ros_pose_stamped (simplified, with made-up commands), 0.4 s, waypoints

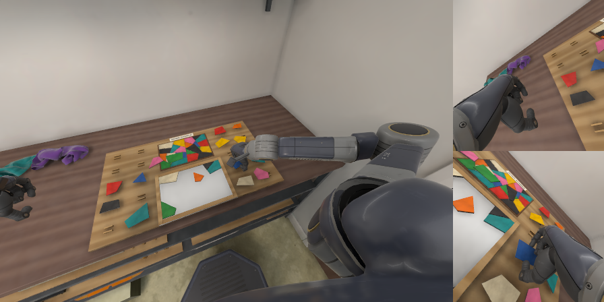R 452 -205 882, 1 -1 -100, 99 15 0, 20, tips 16 21 107, 17 69 107, 6 43 73, -10 40 64, -21 39 58. L 432 416 1010, -1 0 -100, -98 -19 1, 18, tips 16 -23 106, 17 -70 107, 6 -44 74, -10 -40 66, -21 -39 60. Base. Camera 105 -26 1415, 61 -22 -76, -34 -94 0
right_pose: {position: {x: 0.4520, y: -0.2048, z: 0.8817}, orientation: {x: 0.654, y: 0.757, z: -0.004, w: 0.007}}
right_gripper: {position: 0.0200}
right_thumb: {thumb_x: 0.0163, thumb_y: 0.0212, thumb_z: 0.1069}
right_index: {index_x: 0.0170, index_y: 0.0690, index_z: 0.1074}
right_middle: {middle_x: 0.0062, middle_y: 0.0434, middle_z: 0.0727}
right_ring: {ring_x: -0.0096, ring_y: 0.0401, ring_z: 0.0644}
right_little: {little_x: -0.0209, little_y: 0.0390, little_z: 0.0582}
left_pose: {position: {x: 0.4317, y: 0.4163, z: 1.0097}, orientation: {x: 0.773, y: -0.635, z: -0.002, w: 0.002}}
left_gripper: {position: 0.0183}
left_thumb: {thumb_x: 0.0163, thumb_y: -0.0235, thumb_z: 0.1059}
left_index: {index_x: 0.0172, index_y: -0.0699, index_z: 0.1072}
left_middle: {middle_x: 0.0064, middle_y: -0.0437, middle_z: 0.0739}
left_ring: {ring_x: -0.0098, ring_y: -0.0401, ring_z: 0.0661}
left_little: {little_x: -0.0215, little_y: -0.0391, little_z: 0.0595}
base: {forward: 0.0000, left: 0.0000, turn_left: 0.000}

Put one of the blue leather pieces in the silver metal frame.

right_pose: {position: {x: 0.4525, y: -0.2064, z: 0.8809}, orientation: {x: 0.654, y: 0.757, z: -0.004, w: 0.007}}
right_gripper: {position: 0.0191}
right_thumb: {thumb_x: 0.0163, thumb_y: 0.0218, thumb_z: 0.1066}
right_index: {index_x: 0.0167, index_y: 0.0688, index_z: 0.1071}
right_middle: {middle_x: 0.0062, middle_y: 0.0434, middle_z: 0.0726}
right_ring: {ring_x: -0.0097, ring_y: 0.0401, ring_z: 0.0641}
right_little: {little_x: -0.0206, little_y: 0.0390, little_z: 0.0581}
left_pose: {position: {x: 0.4319, y: 0.4162, z: 1.0097}, orientation: {x: 0.773, y: -0.635, z: -0.002, w: 0.002}}
left_gripper: {position: 0.0184}
left_thumb: {thumb_x: 0.0163, thumb_y: -0.0229, thumb_z: 0.1059}
left_middle: {middle_x: 0.0064, middle_y: -0.0437, middle_z: 0.0735}
left_ring: {ring_x: -0.0098, ring_y: -0.0401, ring_z: 0.0656}
left_little: {little_x: -0.0213, little_y: -0.0391, little_z: 0.0596}
base: {forward: 0.0000, left: 0.0000, turn_left: 0.001}
